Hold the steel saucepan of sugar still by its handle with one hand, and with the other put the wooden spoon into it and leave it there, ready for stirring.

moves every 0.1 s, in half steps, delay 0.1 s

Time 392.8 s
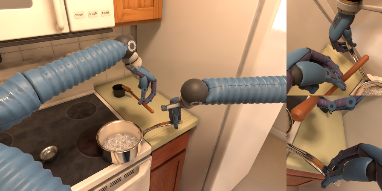C532 R536630399503600500485501599020t515527645i523562642m506563642r489561638e663573364 L500607404486598483410481461006t515468644i523446641m506447642r491464558e413567311

L476500391484518506500
L474500390485518507500
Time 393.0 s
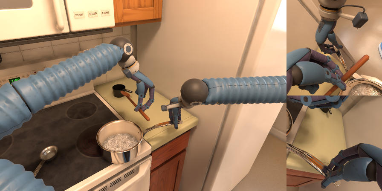C532 R536630399503600500485501599020t515527645i523562642m506563642r489561638e663573364 L497608392484597480408478468006t515468644i523446641m506447642r491464558e409572306

L473500391485518507500
L473500391485518504500
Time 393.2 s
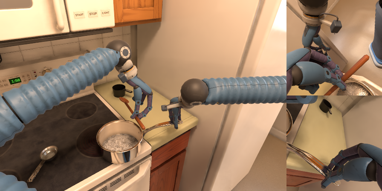C532 R536630399503600500485501599020t515527645i523562642m506563642r489561638e663573364 L494608381480595477407474475006t515468644i523446641m506447642r491464558e405578302

L475500392485518504500
L475502392484518506500
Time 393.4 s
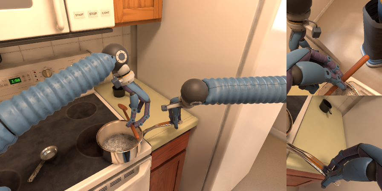C532 R536630399503600500485501599020t515527645i523562642m506563642r489561638e663573364 L490608370477594474406472483006t515468644i523446641m506447642r491464558e402584298

L477500396485516507500
L479500407487516505500
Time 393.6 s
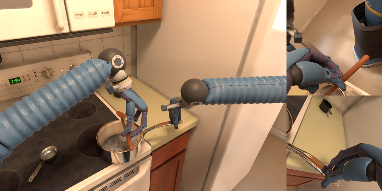C532 R536630399503600500485501599020t515527645i523562642m506563642r489561638e663573364 L487609359474592471405470490006t515468644i523446641m506447642r491464558e398592295

L484498425489512505500
L489498446491508503500
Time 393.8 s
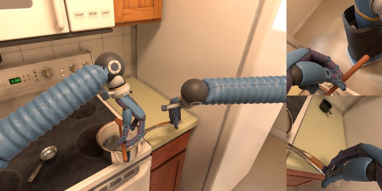C532 R536630399503600500485501599020t515527645i523562642m506563642r489561638e663573364 L485609350471590469405468496006t515468644i523446641m506447642r491464558e396599293

L495496469494504501500
L500496490497502500500
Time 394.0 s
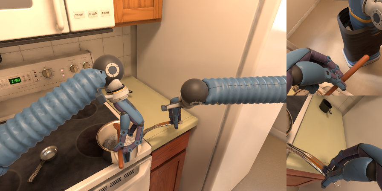C532 R536630399503600500485501599020t515527645i523562642m506563642r489561638e663573364 L484609345469589467406467499006t515468644i523446641m506447642r491464558e395603292

L502496497
hold
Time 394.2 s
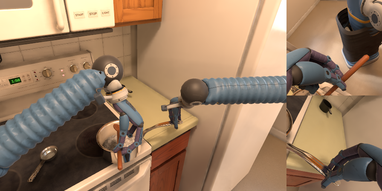C532 R536630399503600500485501599020t515527645i523562642m506563642r489561638e663573364 L484609345469589467406467500006t515468644i523446641m506447642r491464558e395604292

hold
L500514514496500499500
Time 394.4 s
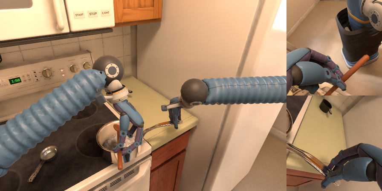C532 R536630399503600500485501599020t515527645i523562642m506563642r489561638e663573364 L484609344469589467406467500006t515468644i523446641m506447642r491464558e395604292

L496534534490502498500
L494548547485502497500
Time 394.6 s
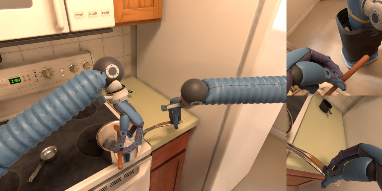C532 R536630399503600500485501599020t515527645i523562642m506563642r489561638e663573364 L483612346469588465406467501006t515468644i523446641m506447642r491464558e395604293

L495552553485502497500
L496550548487500498500
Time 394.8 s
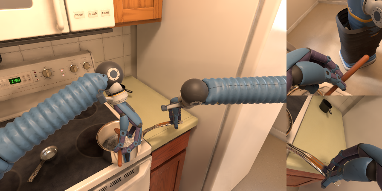C532 R536630399503600500485501599020t515527645i523562642m506563642r489561638e663573364 L483617352470586460405469504006t515468644i523446641m506447642r491464558e396603294

L495540538490500500500e506488519
Rm499493497 L497530525494502498500
